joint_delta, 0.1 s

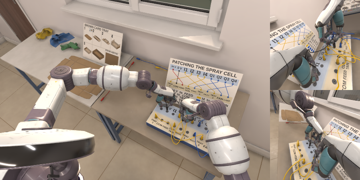R joints 67 45 -37 109 73 -75 4, 676 -139 150, -19 16 -97, 71 70 -2, 0, tips 24 45 134, 28 66 136, 9 55 79. L joints 105 39 -92 99 78 -44 21, 726 -14 102, -18 -15 -97, -71 71 2, 0, tips 24 -46 134, 28 -64 136, 9 -56 78. Torso joints 422. Base. Camera 165 -299 1084, 46 43 -78, 54 -83 -14

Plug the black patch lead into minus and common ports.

R500500500500500500500501t500506497i501494496m500500500 L496499500497498502499500t501495498i501505497m500500500 B500500500
